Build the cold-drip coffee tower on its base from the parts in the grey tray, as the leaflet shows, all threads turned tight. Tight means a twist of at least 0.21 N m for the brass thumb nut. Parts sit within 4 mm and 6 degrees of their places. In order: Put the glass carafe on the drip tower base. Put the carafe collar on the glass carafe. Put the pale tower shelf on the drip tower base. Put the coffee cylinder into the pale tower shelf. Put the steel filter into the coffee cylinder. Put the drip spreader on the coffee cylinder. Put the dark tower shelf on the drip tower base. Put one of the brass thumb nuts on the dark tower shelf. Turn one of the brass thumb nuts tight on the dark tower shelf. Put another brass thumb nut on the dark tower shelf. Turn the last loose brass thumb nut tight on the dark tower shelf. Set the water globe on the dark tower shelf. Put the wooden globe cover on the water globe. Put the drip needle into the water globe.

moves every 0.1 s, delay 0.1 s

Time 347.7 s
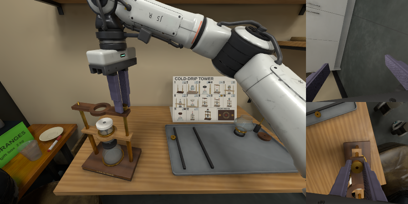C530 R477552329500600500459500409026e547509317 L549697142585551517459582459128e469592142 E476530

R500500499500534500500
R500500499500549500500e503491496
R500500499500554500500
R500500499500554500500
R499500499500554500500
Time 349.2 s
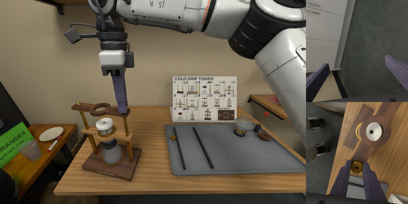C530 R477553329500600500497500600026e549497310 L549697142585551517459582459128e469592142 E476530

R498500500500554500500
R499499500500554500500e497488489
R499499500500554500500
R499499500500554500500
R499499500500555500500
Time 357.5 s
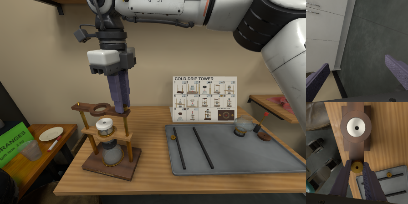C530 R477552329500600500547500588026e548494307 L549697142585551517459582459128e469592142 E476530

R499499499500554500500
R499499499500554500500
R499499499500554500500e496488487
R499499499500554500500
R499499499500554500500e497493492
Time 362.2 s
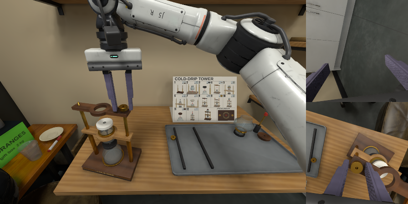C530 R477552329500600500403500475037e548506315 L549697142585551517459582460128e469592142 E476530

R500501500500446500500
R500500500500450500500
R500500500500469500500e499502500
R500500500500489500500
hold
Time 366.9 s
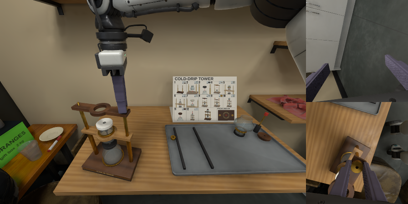C530 R477553329500600500513500401026e545485298 L549697142585551517459582459128e469592142 E476530

hold
R500499499500499500511
hold
hold
R500499500
R500500501500496500500
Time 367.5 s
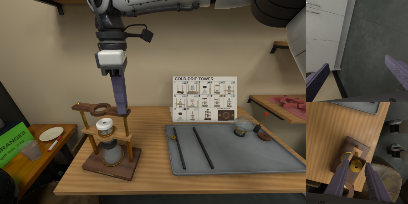C530 R477552329500600500513500401037e545485298 L549697143585551517459582460128e469592142 E476530

R500500501500477500500
R500500500500457500500
R500500500500448500500
R500501500500446500500
R501500500500446500500
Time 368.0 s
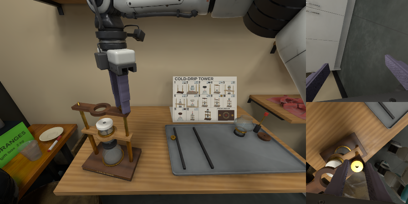C530 R477552329500600500562500421037e547488302 L549697142585551517459582460128e469592142 E476530

R500500500500446500500
R500500500500446500500
R500501500500446500500e501509508
R500500500500446500500
R500500500500446500500
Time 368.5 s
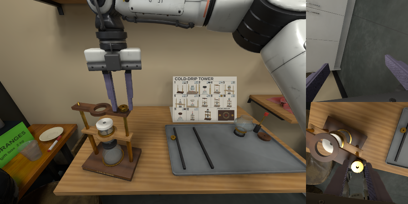C530 R477552329500600500598500522037e548495308 L549697143585550517459582460128e469592142 E476530

R500500500500446500500
R500500500500446500500
R500500500500446500500e500508505
R500500500500446500500
R500500500500446500500
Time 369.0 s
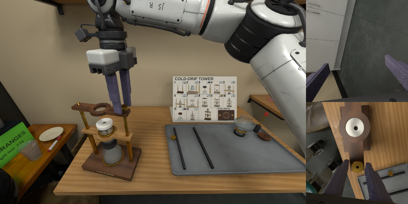C530 R477552329500600500542500591037e548500312 L549697143585550517459582459128e469592142 E476530

R500500500500446500500
R500501500500446500500
R500500500500446500500e499506504
R500500500500446500500
R500500500500446500500e498505503
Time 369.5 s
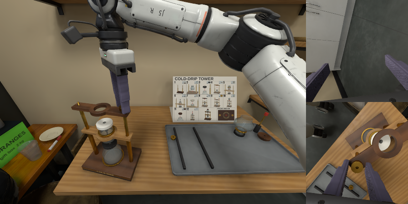C530 R477552329500600500436500577037e548505315 L549697142585551517459582460128e469592142 E476530

R500501500500446499500e499500500
R500500500500446499500
R499499500500446500500e499499499
R499500500500446500500e500497498
R500500500500446500500
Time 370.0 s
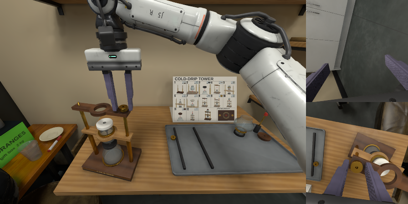C530 R477552329500600500401500485037e548506315 L549697143585551517459582459128e469592142 E476530

R500500500500446500500
R500500500500446500500
R501500500500450500500e499504502
R500500500500469500500
R500500500
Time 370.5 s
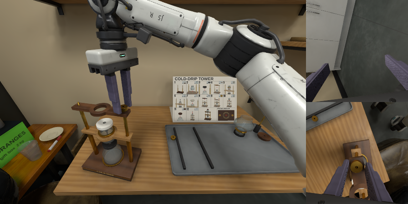C530 R477552329500600500455499411037e547509317 L549697143585551517459582460128e469592142 E476530

hold
R500500500500500500463
R500500500
hold
hold
hold
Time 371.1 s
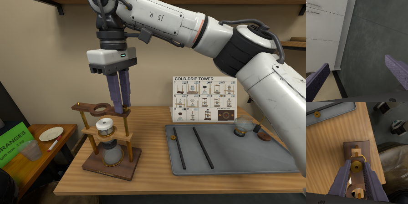C530 R477552329500600500458500409027e547509317 L549697142585551517459582459128e469592142 E476530

hold
R499500499500504500500
R499500499500522500500
R499500499500543500500
R499500499500552500500e502485492
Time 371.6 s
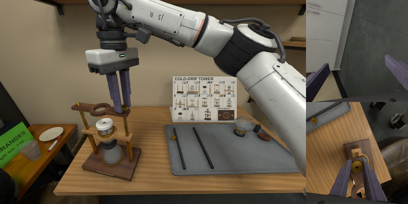C530 R477552329500600500439500421026e547508317 L549697142585551517459582459128e469592142 E476530

R500500499500554500500
R500500499500554500500e501486492
R500500499500554500500
R499500499500554500500
R499500499499554500500
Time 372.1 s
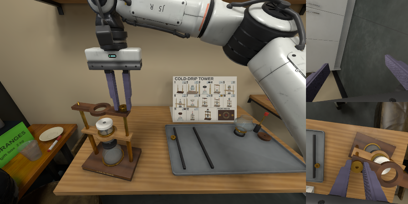C530 R477552329500600500401500511026e548501313 L549697142585551517459582459128e469592142 E476530

R499500499499554500500e500489493
R499500499500554500500
R499500499500554500500
R499500499500554500500
R499500499500554500500e499489490
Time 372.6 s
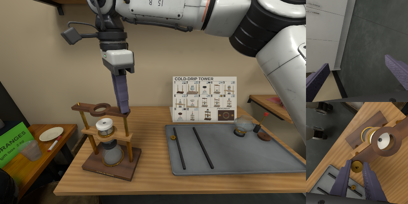C530 R477552329500600500458500591026e548497309 L549697142585551517459582459128e469593142 E476530

R499500499500554500500
R499500499500554500500
R499500499500554500500
R499500499500554500500
R499500499500554500500
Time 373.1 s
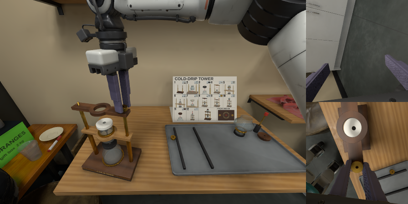C530 R477552329500600500546500589026e547491305 L549697142585551517459582459128e469592142 E476530

R499500499500554500500
R499500499500554500500
R499500499500554500500
R499499499500554500500e499496496
R499499499500554500500e501501501
